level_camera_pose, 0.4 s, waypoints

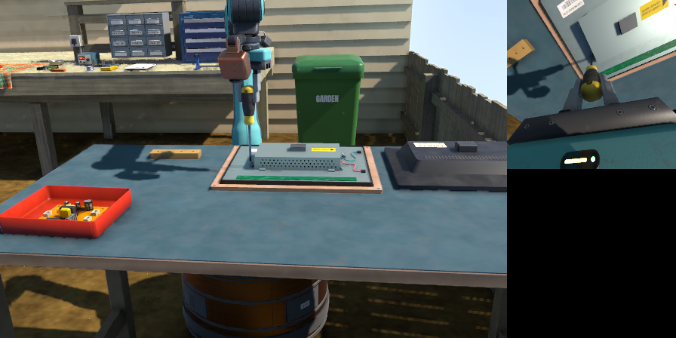R -21 240 1229, 0 100 -1, 93 0 -36, 31. Base. Camera 1296, -1 33 94, 100 4 0
R495560557500600499593500464031 B500500500

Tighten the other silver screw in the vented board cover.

R494560557501600500579499562000
